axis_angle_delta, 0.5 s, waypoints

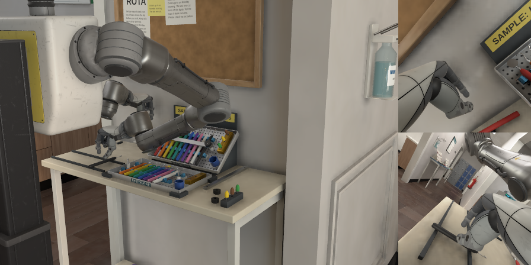R 427 249 50, -1 43 -90, 0 90 43, 8, tips 16 33 134, 17 68 136, 7 47 80, -11 43 71. L 683 246 137, 44 10 -89, -90 3 -44, 6, tips 15 -32 134, 18 -60 136, 7 -48 68, -11 -46 61. Camera -645 -1021 545, 77 59 -25, 60 -80 -1

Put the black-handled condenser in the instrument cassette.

right position: 0.2 0.0 -2.8; rotation: 0.68 -0.52 -0.52 0.6; gripper: 0.8; thumb: 0.0 0.0 0.0; index: 0.0 0.0 0.0; middle: 0.0 0.0 0.0; ring: 0.0 0.0 0.0
left position: 0.0 -0.1 0.1; gripper: 0.6; thumb: 0.0 0.0 0.0; index: 0.0 0.1 0.0; ring: 0.0 0.0 0.0
